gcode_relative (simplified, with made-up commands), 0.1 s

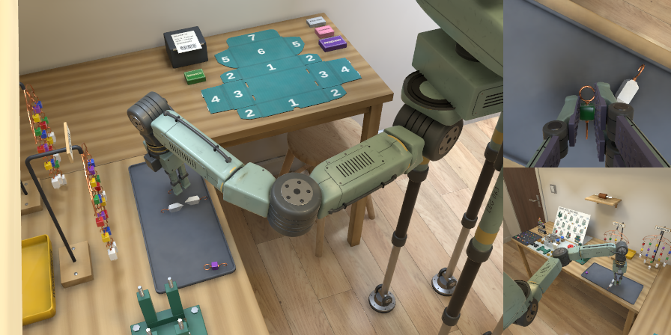R 754 -199 51, -12 -9 -99, -44 90 -2, 13. Base. Camera 813 715 983, -19 -68 -71, -95 30 -4

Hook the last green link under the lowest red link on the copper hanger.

G91 G1 X9.9 Y10.1 Z5.2 A1.9 B-6.8 C-6.4 S8.7
